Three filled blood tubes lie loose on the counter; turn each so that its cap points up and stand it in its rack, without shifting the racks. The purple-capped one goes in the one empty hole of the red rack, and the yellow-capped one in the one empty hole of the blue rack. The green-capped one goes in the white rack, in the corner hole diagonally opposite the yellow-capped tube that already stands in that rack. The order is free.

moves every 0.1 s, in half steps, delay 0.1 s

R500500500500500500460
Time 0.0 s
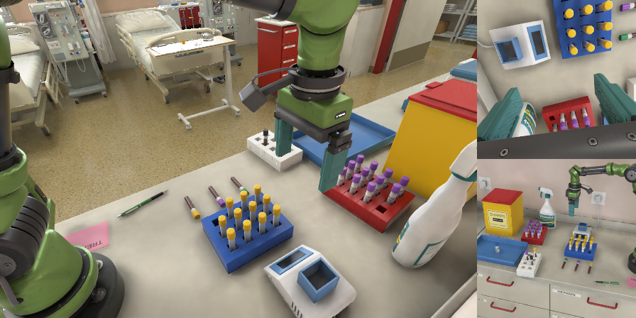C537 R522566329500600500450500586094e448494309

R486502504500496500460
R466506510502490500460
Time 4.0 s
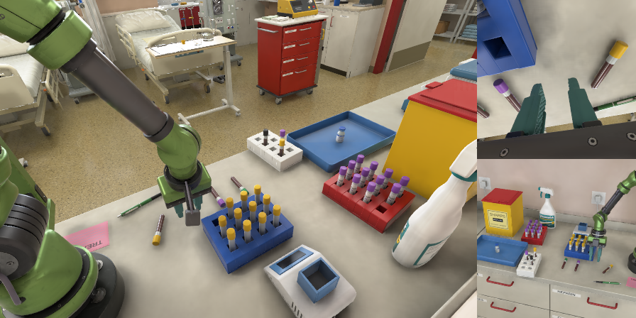C537 R461609346488597520410497457032e434489308

R470494474468518492500
R470492474468518490500
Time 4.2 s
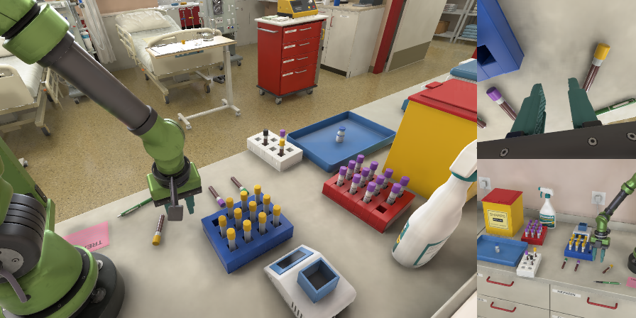C537 R457608343492599509407496464032e429489307

R470494474468518490500
R472494474468520492500
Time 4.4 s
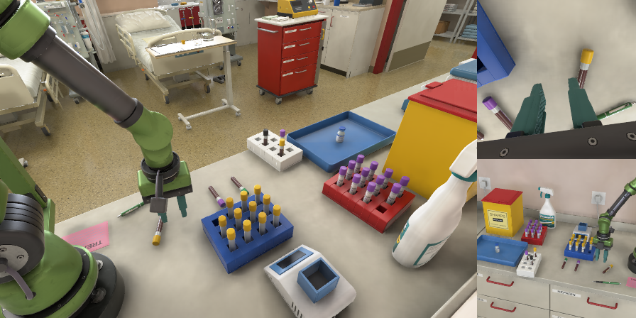C537 R455608341495600500405495469032e426488306

R474496474470520490500
R476498476470520490500
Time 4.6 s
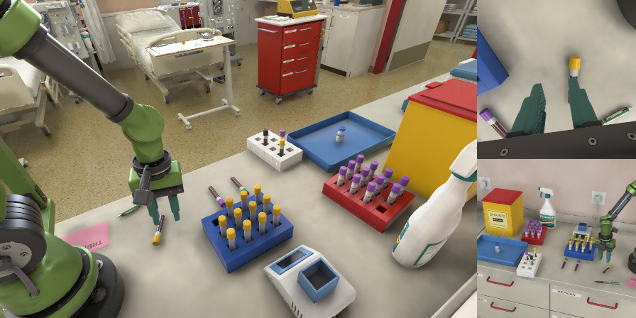C537 R452607338498599489403496476032e425488307

R478500478468520490500
R482504480468518490500
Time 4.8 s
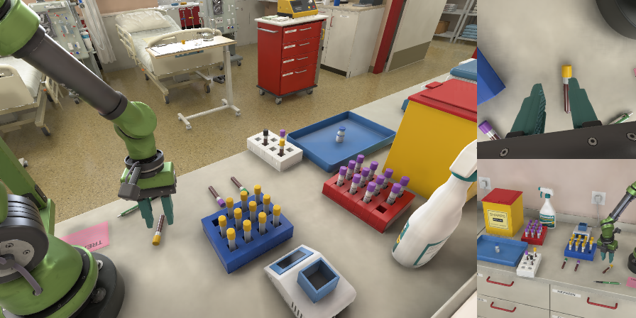C537 R450607335501597477401497484032e426488309

R484510482472516492500
R488516484478514494500
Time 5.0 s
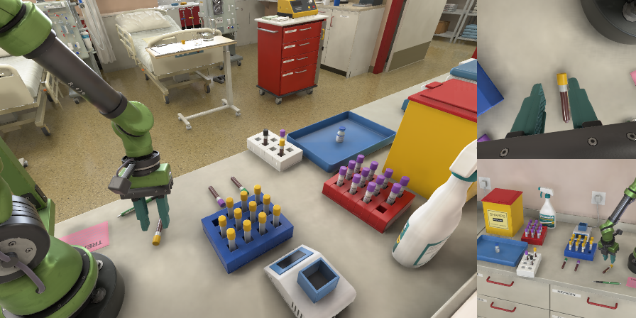C537 R448608333502594466400499490032e428489313

R494512492488508496500
hold
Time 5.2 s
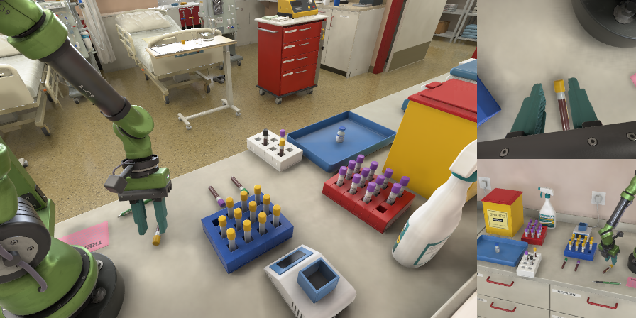C537 R447610332503592461400500494032e430490317

R500500500
hold
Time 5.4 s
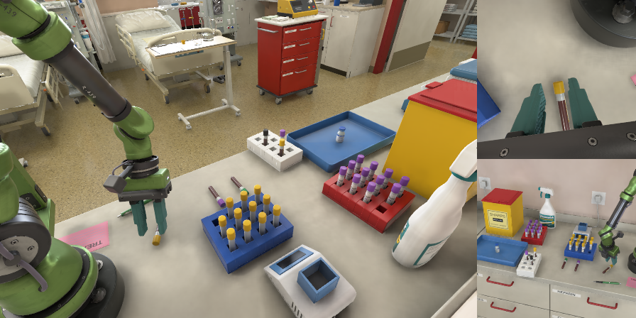C537 R447610332503592461400500494032e430490317

R500502498
R498512498500498500500
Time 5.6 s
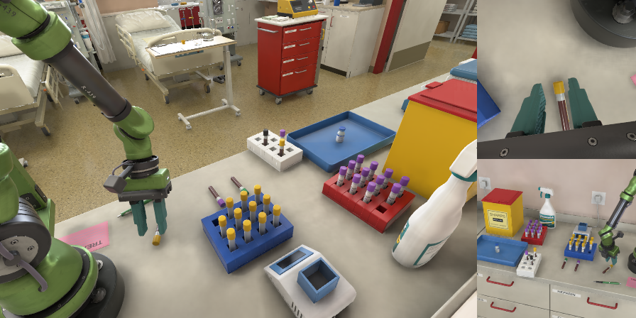C537 R447610332503592461400500494032e431490317

R498524496498496502500
R498528496
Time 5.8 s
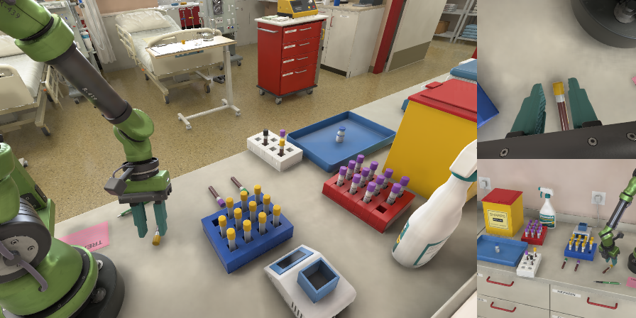C537 R447612332503592461400500492032e432491319

R498526496
R500522496
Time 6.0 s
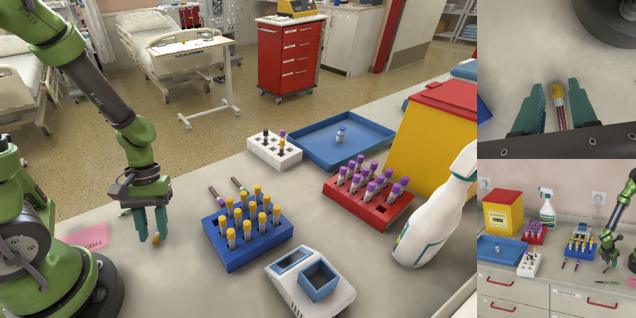C537 R446615331502592460400499492032e434493322

R500516496
R500508498
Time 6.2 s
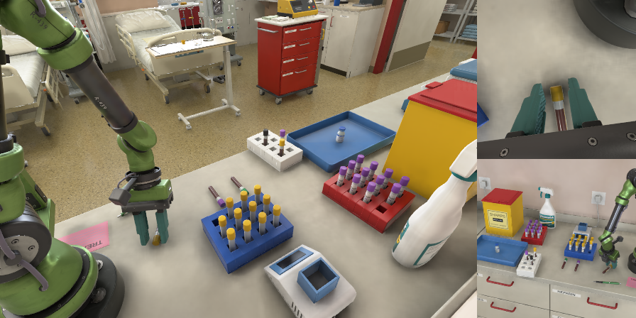C537 R447617331502592460400499492032e436493323

hold
hold
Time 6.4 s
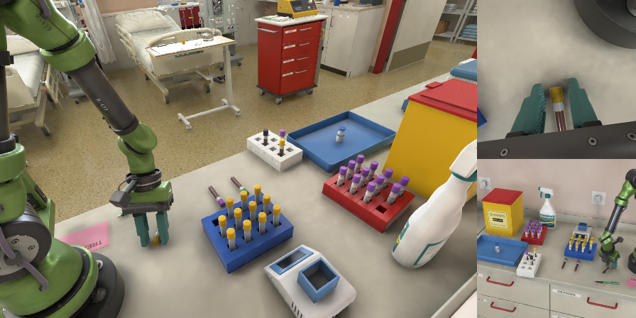C537 R447617331502592461400499492032e436493324

R500500500502500500479
hold
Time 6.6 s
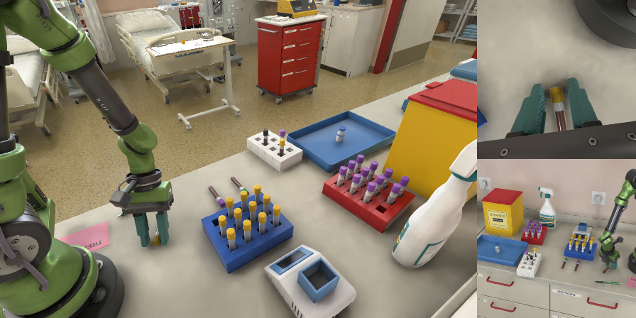C537 R447617331503592461400499492032e436493323

hold
hold
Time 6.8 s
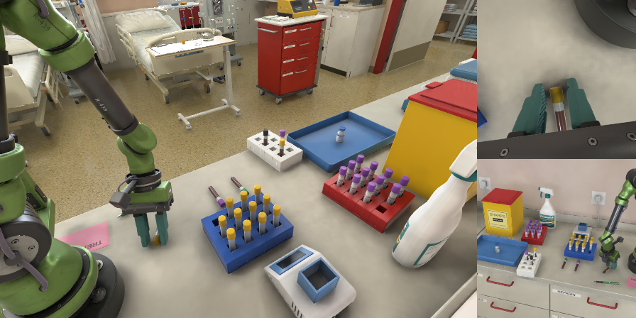C537 R447617331503592461400499492015e436493323

hold
hold
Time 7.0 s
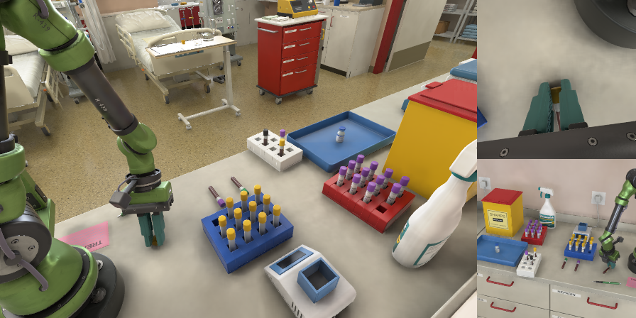C537 R447617331503592461400499492014e436493323

hold
hold
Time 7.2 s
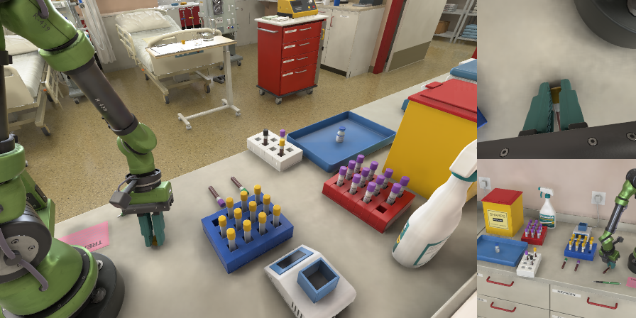C537 R447617331503592461400499492014e436493323

R508486510500496500500
R518472520500492500500
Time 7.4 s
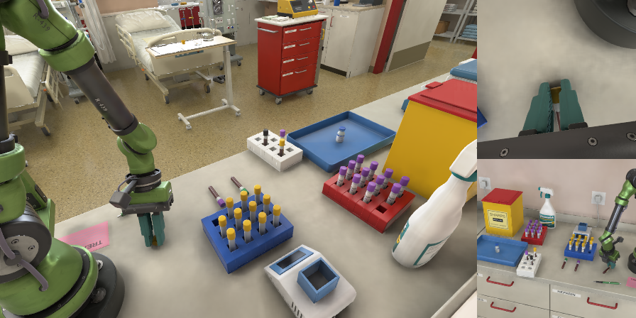C537 R447616332503592461400499491014e435493322

R530472534498482500500
R540480544498470498500
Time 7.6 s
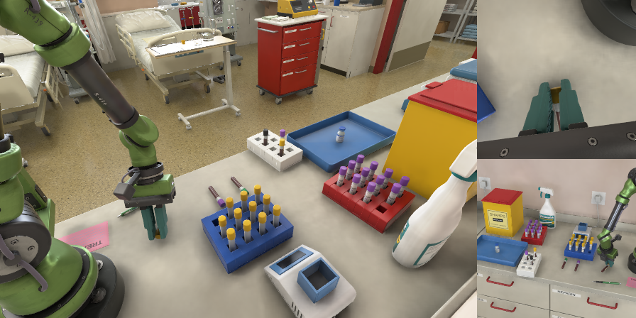C537 R450613335505592461401499485014e434492321

R544490548500464498500
R544500550502464500500
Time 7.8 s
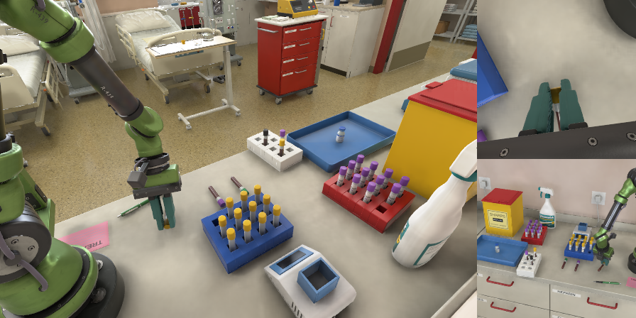C537 R455612340511592462404500471014e435493323

R540512546500468500500
R534522538500474500500
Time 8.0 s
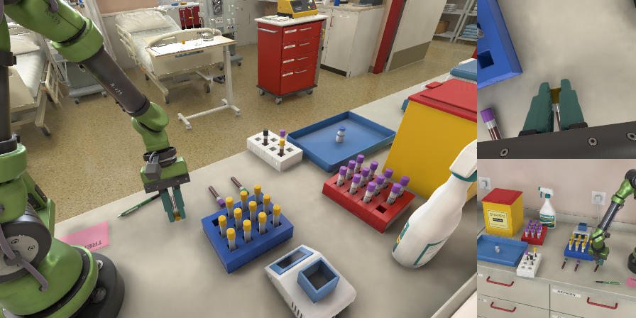C537 R460613345515592464408499460014e438495326

R522526524
R512522512
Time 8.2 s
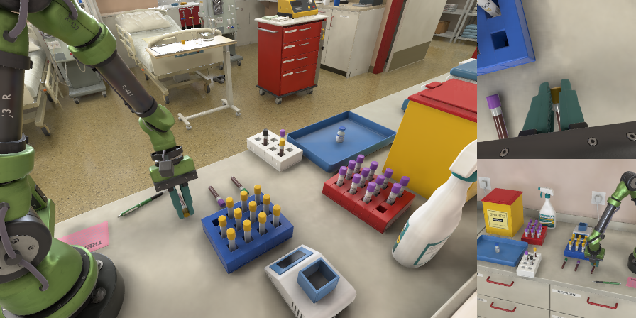C537 R462616348517592465411499455014e440497329

R504514506
R500504500500498500500
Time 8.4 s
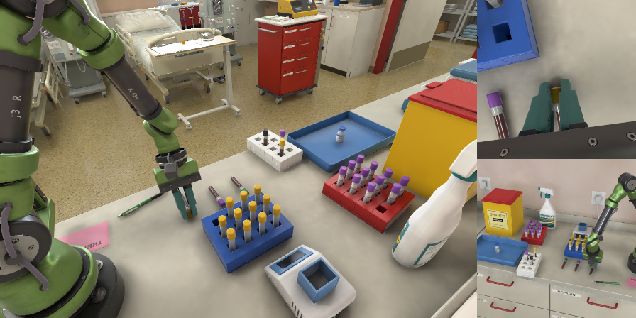C537 R463617349517592465411499455014e441498331

R500500500
hold
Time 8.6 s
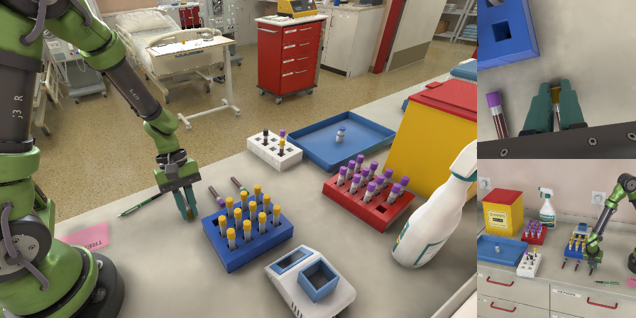C537 R463617349518592465411499454014e441498331

R500500500500500500518
hold
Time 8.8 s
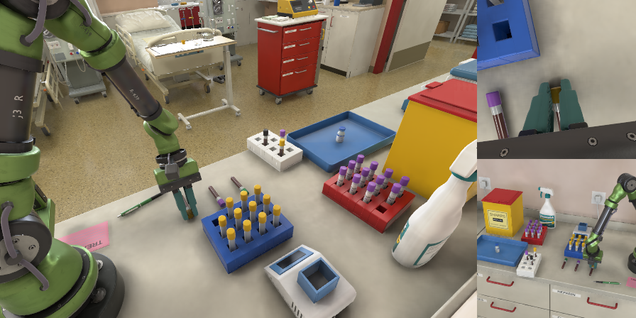C537 R463617349518592465411499454014e441498331

hold
hold
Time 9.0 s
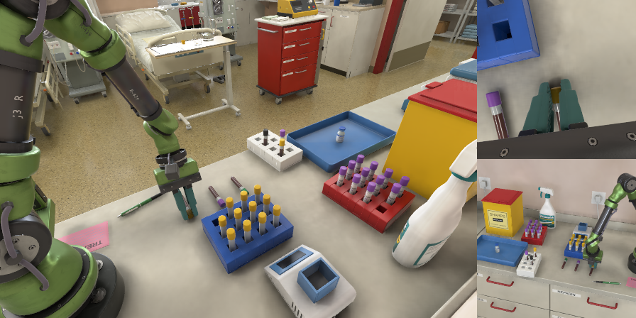C537 R463617349518592465411499454014e441498331

hold
hold
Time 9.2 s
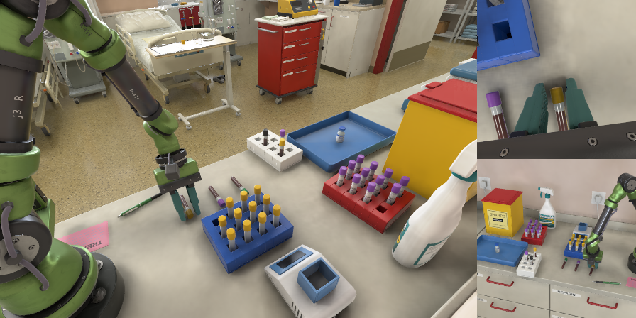C537 R463617349518592465411499454032e441498331

R500500500502500500500
R498496502512500506500
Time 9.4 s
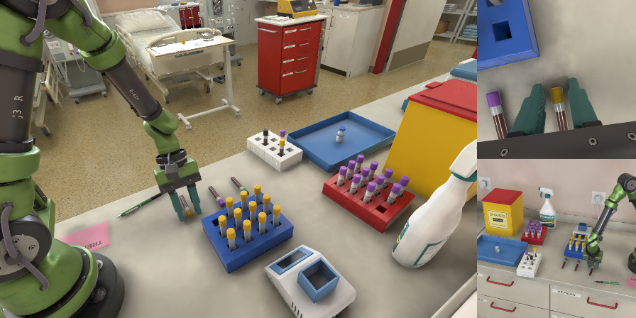C537 R463617349518592465411500454032e441498331

R498490502524500512500
R498490502530502516500
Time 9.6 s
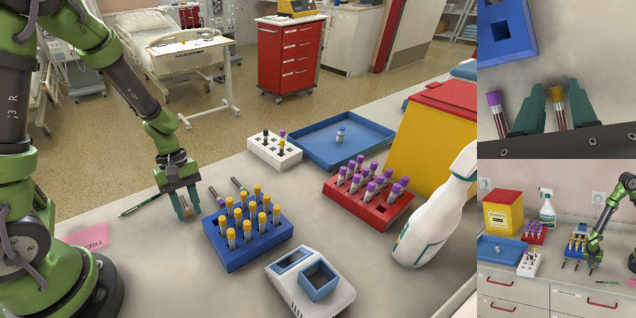C537 R463616349514596474411500454032e440496326

R498494504530500516500
R498496504530500516500
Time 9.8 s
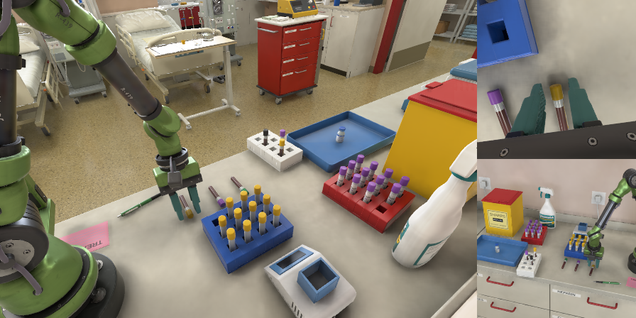C537 R463616350508599485411500454032e440494320

R498496504532500516500
R498496504532500516500
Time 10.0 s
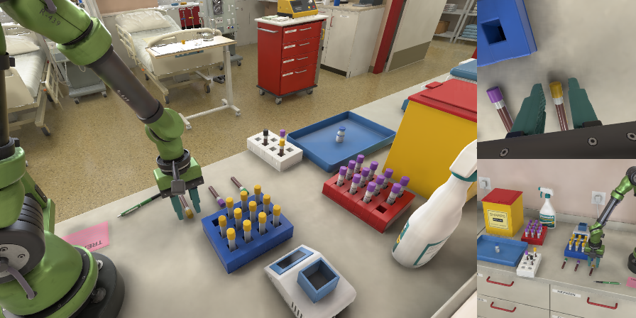C537 R462615350502600497411500454032e440492315

R498498504530500516500
R498500504530500516500
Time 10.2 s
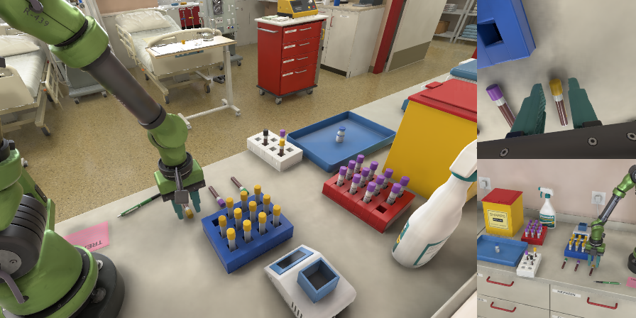C537 R462615350496600508411500454032e442492311

R498500504530500518500
R498502504532500518500
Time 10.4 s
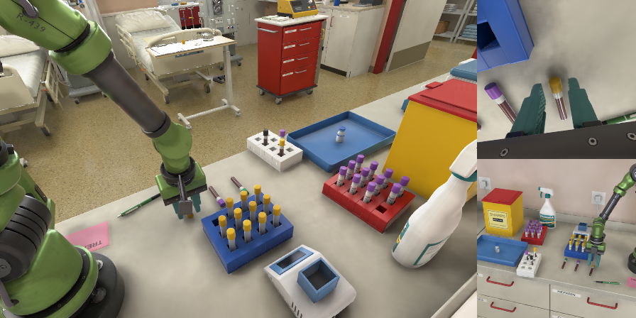C537 R462615351489597520411500454032e445493306

R500502502530500514500
R502500502518500508500
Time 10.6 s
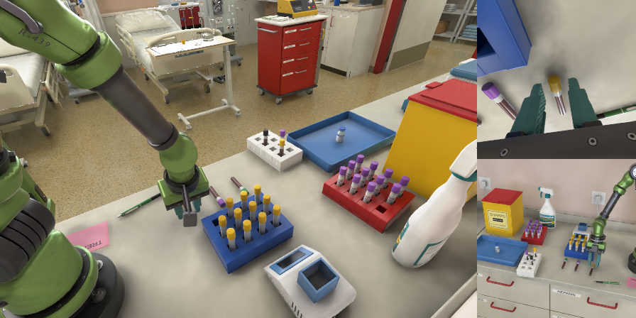C537 R462615351484593532411500454032e451495299

hold
R500500500
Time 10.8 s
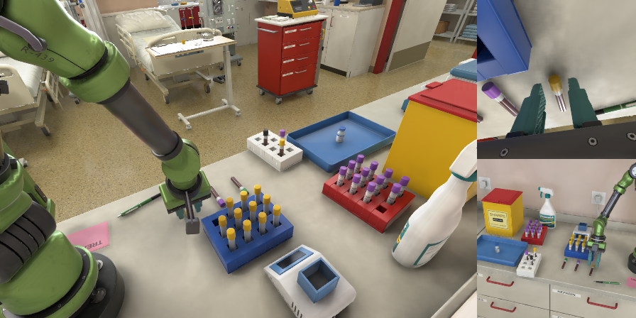C537 R462615351483593533411500454032e452495297

hold
hold
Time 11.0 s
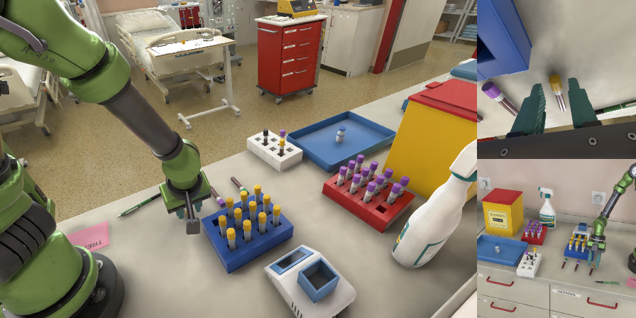C537 R462615351483593533411500454032e452495297

R498510500
R498518502500502500479
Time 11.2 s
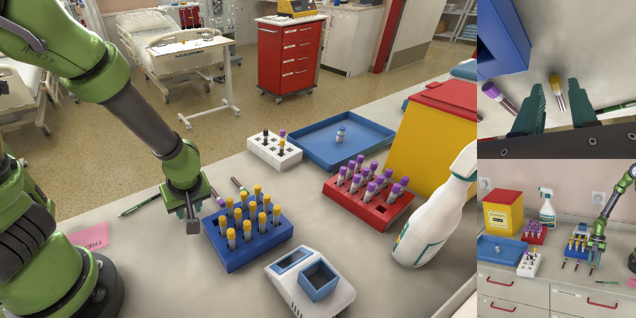C537 R462617352483593533411500454032e453496298

hold
R500504500500500500500
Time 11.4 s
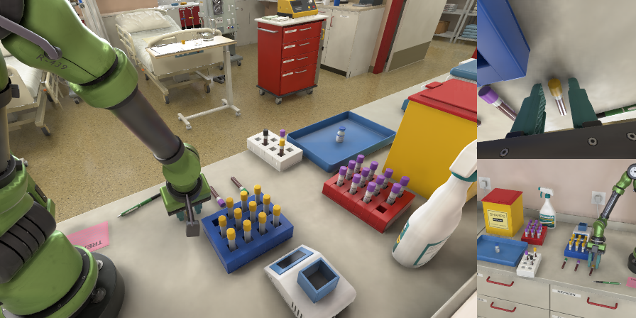C537 R462618352483593533411500455025e455497298

hold
hold
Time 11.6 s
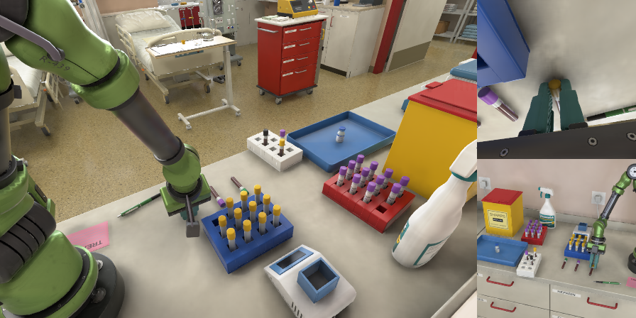C537 R462618352483593533411500454014e455497298

hold
hold
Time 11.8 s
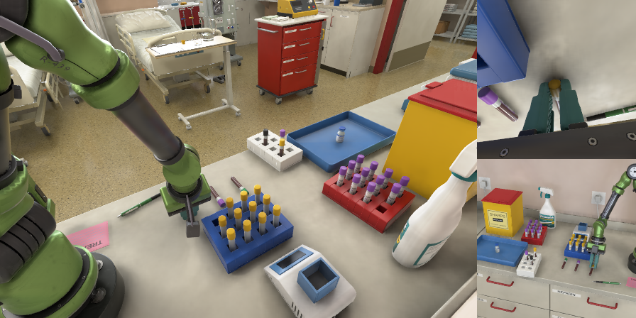C537 R462618352483593533411500454014e455497298

hold
R504480498494500496500
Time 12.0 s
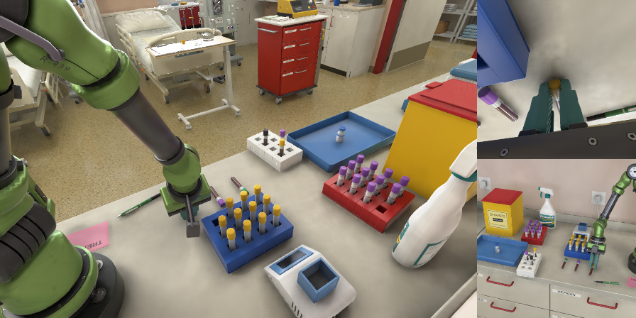C537 R462617351483593533411500455014e455497298

R506462496486502494500
R510460494478502490500
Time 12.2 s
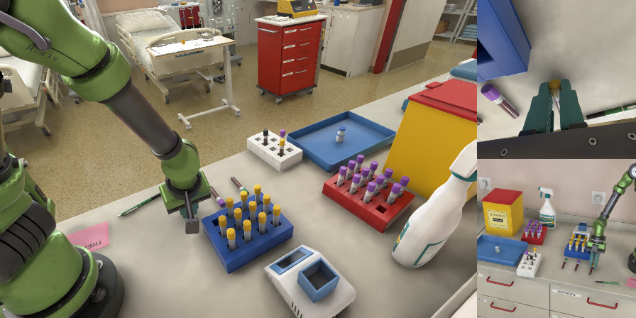C537 R462613351485595529411500455014e447493300

R512464492470502488500
R514468492468502486500
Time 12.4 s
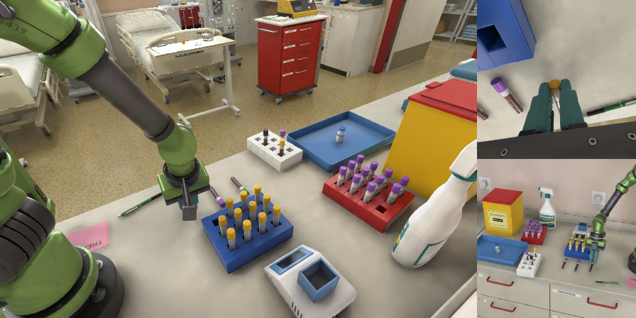C537 R463610350490598518410499456014e440491304

R514472490468502486500
R516472488466502486500
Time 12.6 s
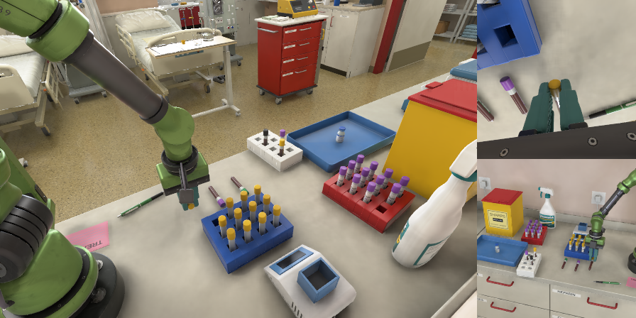C537 R465606349495600506410498456014e436490307

R516472488466502486500
R518474488468502484500
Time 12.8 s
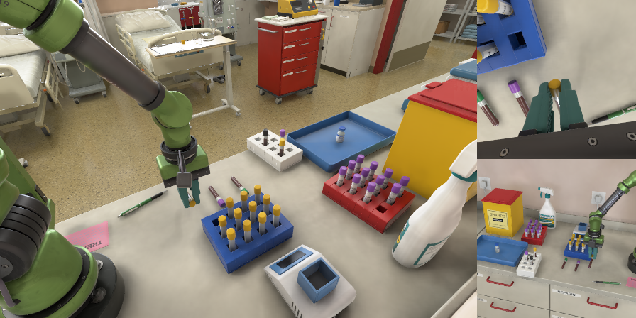C537 R467603348500600493410498457014e435490308

R518474486468502484500
R518474486466502486500
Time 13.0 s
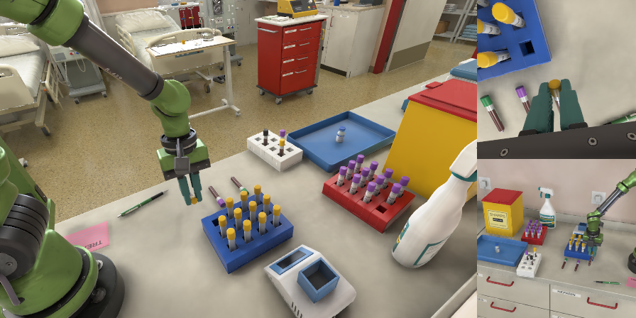C537 R469600346506598481409498458014e435490310

R520474488466502486500
R520476488468502484500
